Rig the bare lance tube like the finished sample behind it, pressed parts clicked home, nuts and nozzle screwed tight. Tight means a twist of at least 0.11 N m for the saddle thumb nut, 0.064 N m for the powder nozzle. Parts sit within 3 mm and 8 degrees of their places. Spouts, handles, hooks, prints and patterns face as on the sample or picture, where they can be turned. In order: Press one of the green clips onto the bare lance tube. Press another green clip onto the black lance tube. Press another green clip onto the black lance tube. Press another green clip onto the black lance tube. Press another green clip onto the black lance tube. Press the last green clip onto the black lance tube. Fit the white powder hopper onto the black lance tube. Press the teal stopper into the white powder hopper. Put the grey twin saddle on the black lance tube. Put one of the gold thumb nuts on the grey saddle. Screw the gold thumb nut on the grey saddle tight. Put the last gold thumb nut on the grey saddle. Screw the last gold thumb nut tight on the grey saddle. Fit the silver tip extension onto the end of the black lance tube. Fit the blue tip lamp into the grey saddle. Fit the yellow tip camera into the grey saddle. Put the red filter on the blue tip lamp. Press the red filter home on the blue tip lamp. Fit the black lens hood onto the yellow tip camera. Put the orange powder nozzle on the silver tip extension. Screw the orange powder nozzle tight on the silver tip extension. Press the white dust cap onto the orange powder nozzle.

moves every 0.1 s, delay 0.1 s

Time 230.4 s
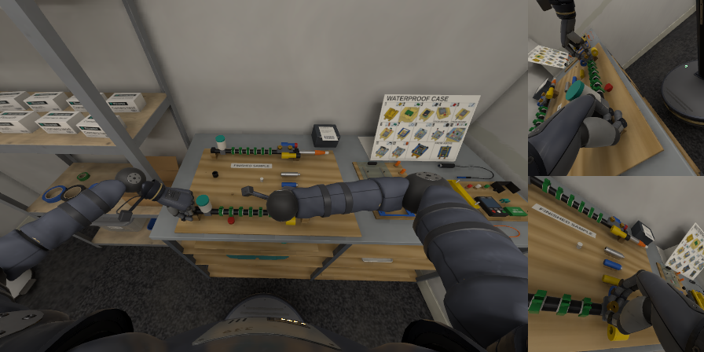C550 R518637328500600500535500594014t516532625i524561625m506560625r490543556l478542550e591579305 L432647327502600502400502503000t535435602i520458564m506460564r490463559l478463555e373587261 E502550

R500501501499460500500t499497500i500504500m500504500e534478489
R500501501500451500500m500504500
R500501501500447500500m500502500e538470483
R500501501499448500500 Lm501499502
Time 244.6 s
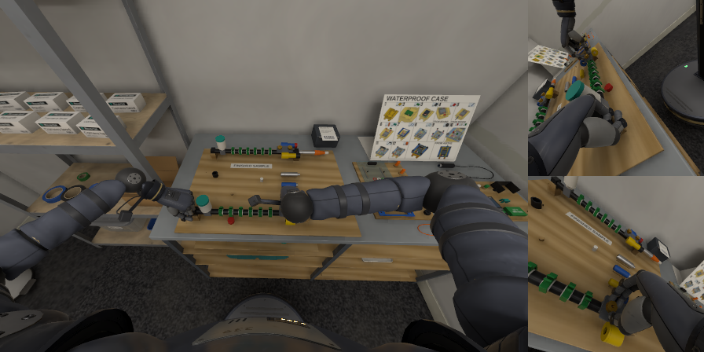C550 R519637328499600501528500596010t512534624i524561625m506556623r490543556l478542551e591580304 L432648327502600502400502503000t535435602i520458564m506460564r490463559l478463555e373587262 E502550

R497501502500513499500
R497501503500505500500
hold
hold
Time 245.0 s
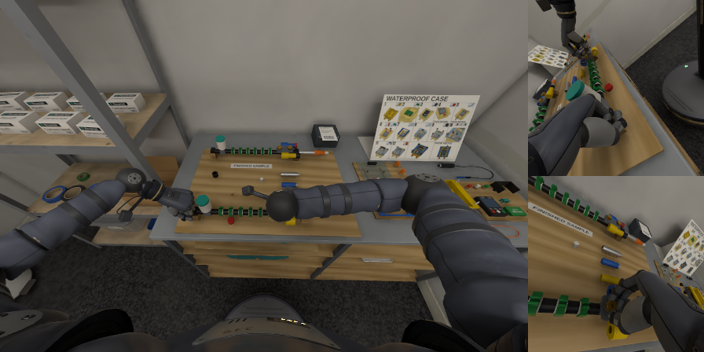C550 R519637328500600501544499590009t512534624i524561624m506556623r490543556l478542551e588582305 L432648327502600502400502503000t535435602i520458564m505460564r490463559l478463555e373587262 E502550

R497501503499496500500t506509498i499495499m500499500
R497501503499492500500t500501500i500500501m499500500 Lm501499503
R497501503500482500500t500498500i500502500m500502500
R498501503500471500500t500497500i500503500m500503500e524482495
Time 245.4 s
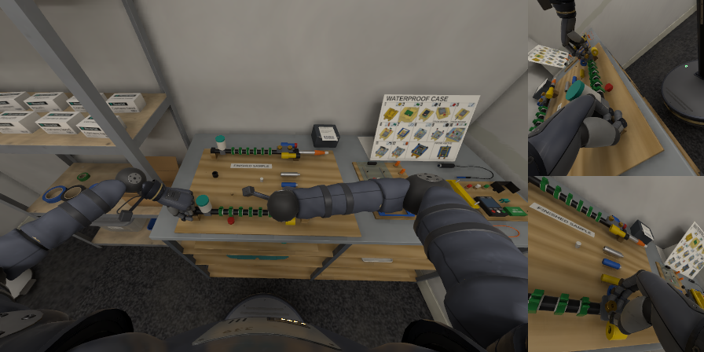C550 R519637328500600500537500593011t511533624i524562625m505556623r490543556l478542551e591580304 L432648327502600501400502503000t535435602i520458564m505460564r490463559l478463555e373587262 E502550

R498502502499458500500t501497499i500504499m501505500
R498502502499449500500t501498500e539471485 Lm500498502
R499501501499446500500i500499500m500502500
R500500500499447500500m500501500
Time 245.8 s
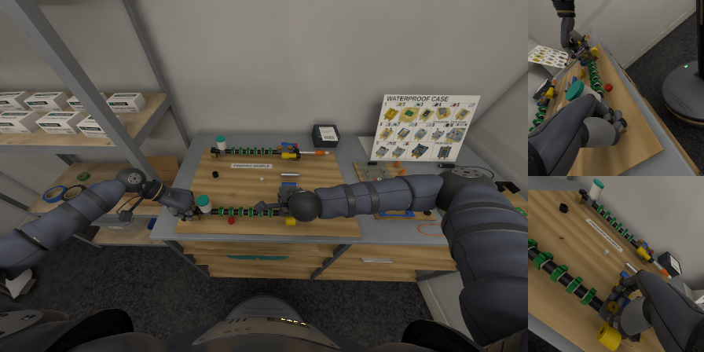C550 R519637328500600500474500597019t512529624i524565624m506561623r490543556l478542551e606569299 L432648327502600502400502503000t535435602i520458564m506460564r490463559l478463555e373587262 E502550

R500501500499450500500i500498500e518467492
R499501500499454501500
R499500501499461501500m500499500
R499500502499471501500 Lm499499503
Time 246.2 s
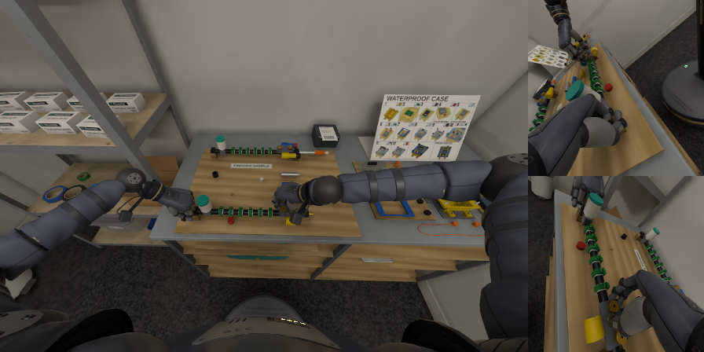C550 R519637328501600500421501562019t512529624i524563625m506562623r490543556l478542551e610558297 L432648327502600502400502503000t535435602i520458564m506459564r490463559l478463555e372587262 E502550

R500500503500482501500
hold
R500501502500498500500 Lm500499502
R500501501
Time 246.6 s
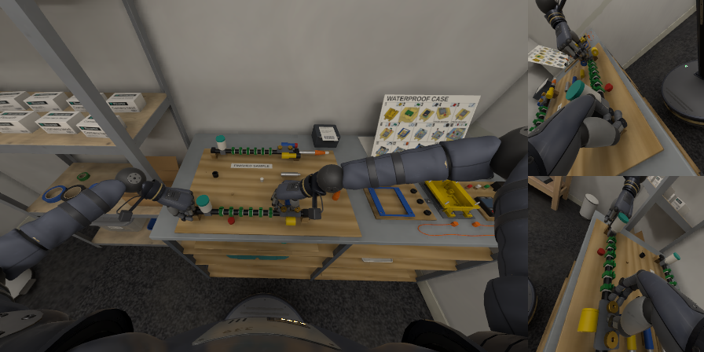C550 R519637328500600500407500536018t512529624i524563624m506561624r490543556l478542551e607547300 L432648327502600502400502503000t535435602i520458564m505460564r490463559l478463555e373587262 E502550

hold
R500501501500501500500t503505501i499498501m500498502r500497510l501497509
R500501501500504500500m500503502
R500501501499505500500t502505500i500497500
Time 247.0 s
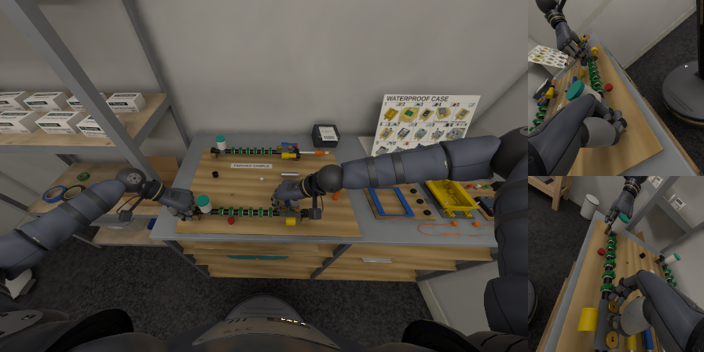C550 R519637328500600500407499537016t513531625i524563625m506561625r490541560l479540555e607548300 L432648327502600502400502503000t535435602i520458564m505460564r490463559l478463555e373587262 E502550

R499501502499504500500t501504498i500499499m500498499 Lm501499502
R499501502500503500500t502511496i499495498m500493498r500500499l500501498
R499501501500504500500t502512496r500500497l501500497
R499500501500510499500t502511497i499496499m500496498
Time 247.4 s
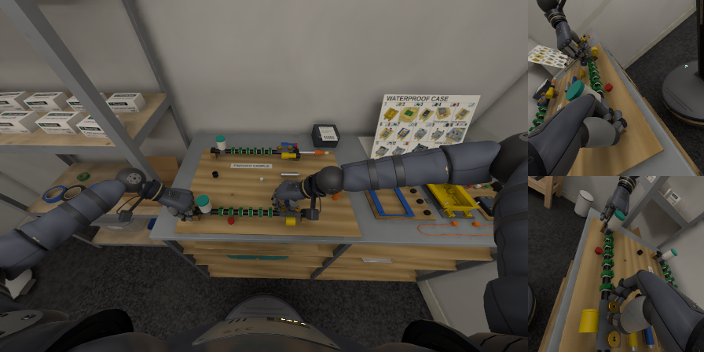C550 R519637328500600500409500542014t514532624i524562625m506561625r490540565l479539559e608550299 L432648327502600502400502503000t535435602i520458564m506460564r490463559l478463555e373587262 E502550

R499500501500520499500t503512497i499495499m500495498r500500497l501501497
R499501501500527500500t504514495m500494497r500500497l501501497
R499500502500531501500t505516495i499494498m500492497
R499500502500532500500t506518494i499493498m500491496r500501497l500500498e496524500
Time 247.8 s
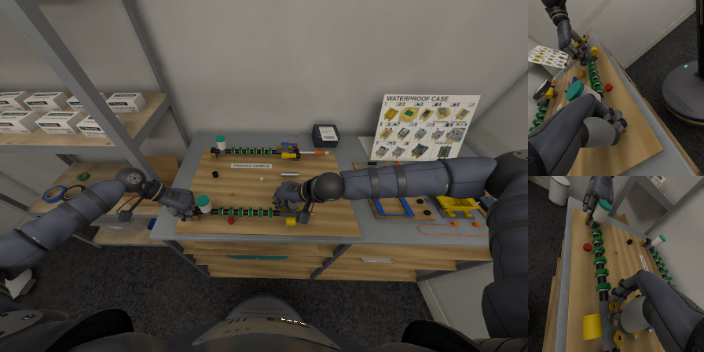C550 R519637328500600500427500568013t512534624i524561625m506561625r490540561l479540555e610562296 L432648327502600502400502503000t535435602i520458564m506460564r490463559l478463555e373587262 E502550

R499500503500532500500t506519493i499492497m499490495r500501497l500500498 Lm499499502
R499500503500530500500t506516495i498493498m499490496l500500498
R500500503500528500500t508518493m499489495r500501498l500501498
R500500503500526499500t510518494i498494498r500501498e483511510
